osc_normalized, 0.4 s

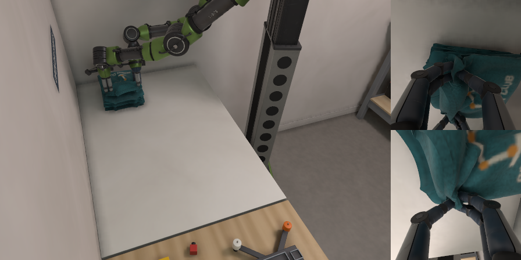R 557 16 894, 0 -3 -100, 24 -97 3, 0, tips 0 -8 142, 12 11 146, -12 7 144. L 697 63 894, 2 -6 -100, 32 -95 6, 3, tips 0 9 143, 12 -11 145, -12 -10 145. Base. Camera 305 1298 1791, -3 -72 -69, -100 1 2

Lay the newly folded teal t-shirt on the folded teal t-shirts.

[-0.002, 0.003, 0.001, -0.035, -0.009, 0.003, 1.00, 0.000, 0.000, 0.000, 0.000, 0.000, 0.000, 0.000, 0.000, 0.000, -0.002, 0.001, 0.002, -0.009, 0.000, 0.001, 1.00, 0.000, 0.000, 0.000, 0.000, 0.000, 0.000, 0.000, 0.000, 0.000, 0.000, 0.000, 0.000]
